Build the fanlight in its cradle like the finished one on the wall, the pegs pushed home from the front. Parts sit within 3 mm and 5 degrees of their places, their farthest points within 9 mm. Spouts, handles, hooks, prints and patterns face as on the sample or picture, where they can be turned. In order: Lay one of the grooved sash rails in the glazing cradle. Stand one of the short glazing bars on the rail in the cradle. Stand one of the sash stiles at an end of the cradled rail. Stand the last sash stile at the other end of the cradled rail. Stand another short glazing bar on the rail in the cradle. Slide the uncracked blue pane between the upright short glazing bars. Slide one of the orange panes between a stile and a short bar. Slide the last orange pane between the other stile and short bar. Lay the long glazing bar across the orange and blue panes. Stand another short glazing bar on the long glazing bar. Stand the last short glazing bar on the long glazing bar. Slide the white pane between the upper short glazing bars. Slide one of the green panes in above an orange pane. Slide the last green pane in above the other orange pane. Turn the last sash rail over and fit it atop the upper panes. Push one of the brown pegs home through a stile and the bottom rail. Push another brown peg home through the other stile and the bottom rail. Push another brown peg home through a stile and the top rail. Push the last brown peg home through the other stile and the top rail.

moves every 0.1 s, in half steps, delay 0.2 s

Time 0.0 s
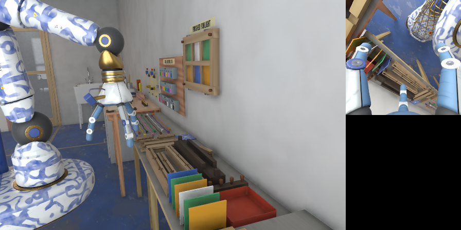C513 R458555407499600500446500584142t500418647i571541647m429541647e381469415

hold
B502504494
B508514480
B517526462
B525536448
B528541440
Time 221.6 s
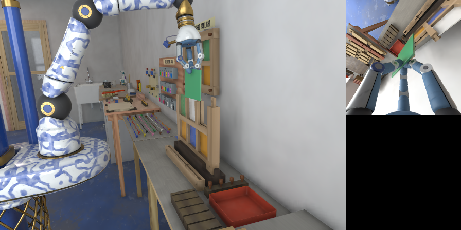C513 R518514458507597477590503543000t500490646i505504645m495504645e434466459

R522522521499510497500
R510516508
R502506501500500500500
hold
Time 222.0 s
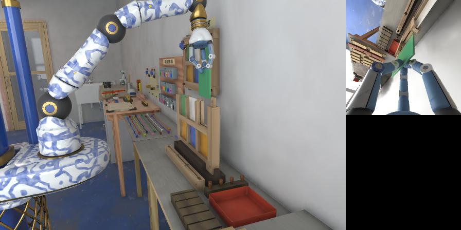C513 R528516468506597475596502528000t500491646i505504645m495504645e448476465

hold
hold
R498506499
R500516500498498499500
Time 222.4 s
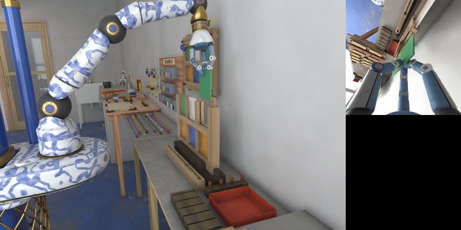C513 R528517468506597475596502528000t500491646i505504645m495504645e448476465

R500518500
R499516502
R500514500
R498512499
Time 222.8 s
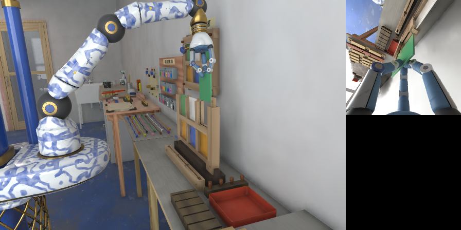C513 R528520468506596474596502529000t500491646i505504645m495504645e447475465

R500506500
hold
R500500500
hold
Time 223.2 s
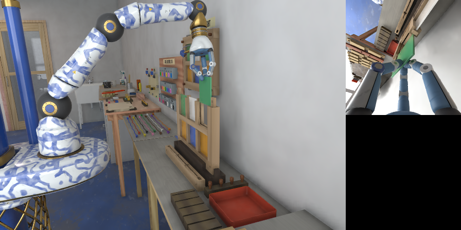C513 R528522468506596474596502529000t500491646i505504645m495504645e446475465

R498502499
R500516500
R500536500
R500560500
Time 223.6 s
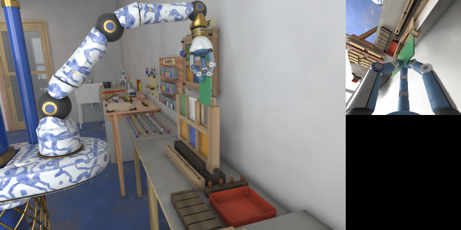C513 R528523468506596474596502529000t500491646i505504645m495504645e446475465

R500572500
R501574498
R501564498
R498546499
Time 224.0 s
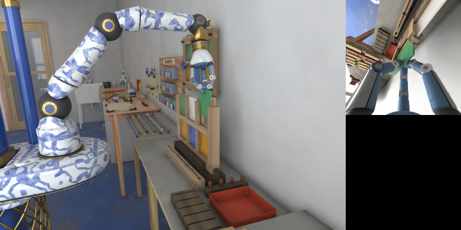C513 R528536468506596474596502529000t500491646i505504645m495504645e445474465

R497528501
R499516502500498500500
R500508500
hold
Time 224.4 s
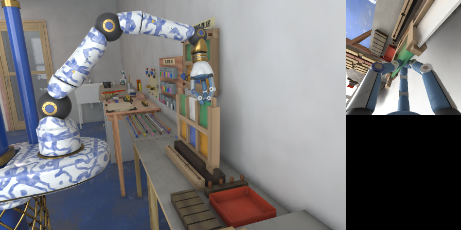C513 R528545468506596474596502529000t500491646i505504645m495504645e446474465

hold
hold
R500502500
R501502498
R501502498
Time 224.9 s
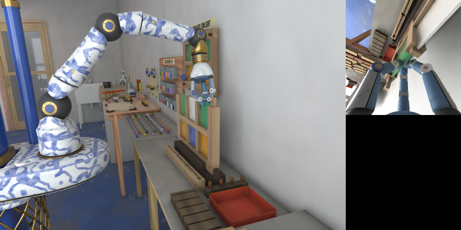C513 R528546468506596474595502530000t500491645i505504645m495504645e446474465

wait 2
R500502500t500515491i482489486m518489486
Rt500500501i499500500m501500500
Rt500499500i501500500m499500500
Rt500499500i501500500m499500500
Rt500499499i501500499m499500499
Rt500498499i502501499m498501499
Rt500494500i506503501m494503500
Rt500493500i507502501m493503501
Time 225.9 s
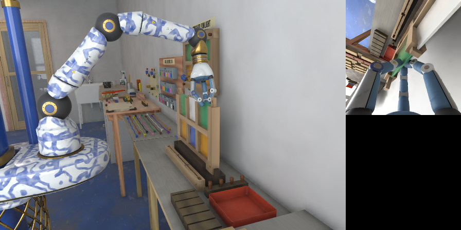C513 R528546468506596474595502530004t500488646i507506645m493506646e446475464

Rt500495501
Rt500500501i504501501
R500488500
R500470500m499500500
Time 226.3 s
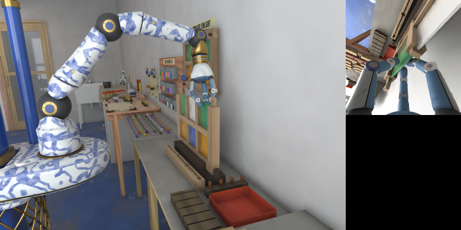C513 R528547468506596474595502530017t500481646i513508646m487508646e446475464

R491452514500498496500
R475440540499496491500
R459436564499496487500
R447442580497494484500
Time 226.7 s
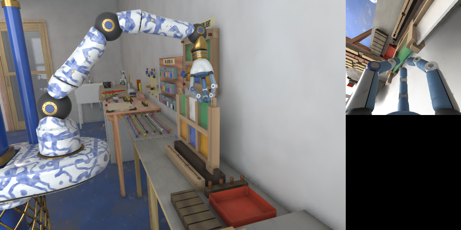C513 R527539470508596474595500531018t500483647i514509646m485509646e442471465

R439452588496492482500
R435464589497492480500
R434486586497494480500
R436518581498494482500
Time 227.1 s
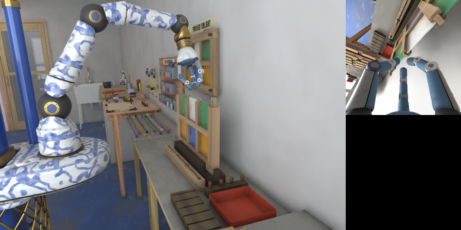C513 R516528487522594473593488536018t500483647i515509646m485509646e426463469

R446552572497494486500
R459582557498494489500
R472600547499496491500
R478606543498498493500
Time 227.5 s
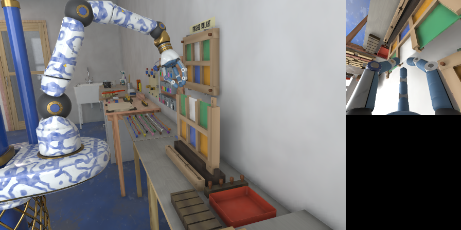C513 R505532501534590472589478540018t500483647i515509646m485509646e419461471

R483608541498498493500
R486610537500496494500
R487610534500496494500
R486612531500496494500e536534547
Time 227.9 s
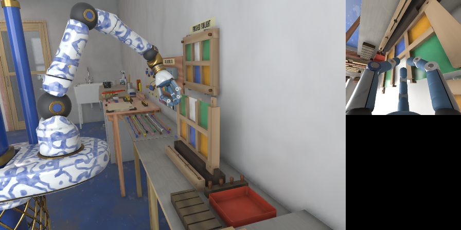C513 R500554511541587471587473542018t500483647i515509646m485509646e422464477

R488610532500498494500
R489610530500498494500
R491606531498496493500
R491600529500496494500
